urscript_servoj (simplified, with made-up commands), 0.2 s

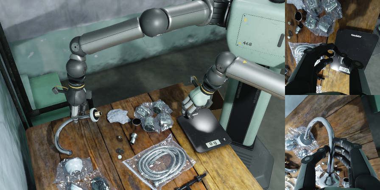R joints 108 16 121 64 60 19 -18, 601 -608 133, 22 -3 -98, -90 -40 -18, 12, tips 0 -17 146, 23 10 147, 0 12 144, -23 7 144. L joints 84 -3 -86 102 -77 -13 154, 377 -193 130, 6 -33 -94, -77 58 -25, 22, tips 0 15 144, 23 -4 143, 0 -25 148, -23 -4 142. Torso joints 682. Camera 1275 13 1111, -65 -31 -70, -42 91 -1
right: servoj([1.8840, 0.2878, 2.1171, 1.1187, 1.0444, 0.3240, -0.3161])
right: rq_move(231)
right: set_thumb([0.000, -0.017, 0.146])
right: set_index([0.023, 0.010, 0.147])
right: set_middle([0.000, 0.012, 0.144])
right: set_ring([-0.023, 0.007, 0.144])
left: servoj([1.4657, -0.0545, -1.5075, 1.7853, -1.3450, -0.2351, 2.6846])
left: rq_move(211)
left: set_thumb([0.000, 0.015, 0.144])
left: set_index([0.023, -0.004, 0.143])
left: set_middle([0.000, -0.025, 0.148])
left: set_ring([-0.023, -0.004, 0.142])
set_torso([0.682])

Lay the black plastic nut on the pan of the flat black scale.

right: servoj([1.8074, 0.3773, 2.1432, 0.9663, 0.9825, 0.3002, -0.3219])
right: rq_move(255)
right: set_thumb([0.000, 0.004, 0.136])
right: set_index([0.023, 0.006, 0.145])
right: set_middle([0.000, -0.007, 0.135])
right: set_ring([-0.023, 0.000, 0.141])
left: servoj([1.5641, -0.1039, -1.5846, 1.7936, -1.3619, -0.1106, 2.6839])
left: rq_move(241)
left: set_thumb([0.000, 0.000, 0.138])
left: set_index([0.023, -0.004, 0.142])
left: set_middle([0.000, 0.004, 0.137])
left: set_ring([-0.023, -0.003, 0.142])
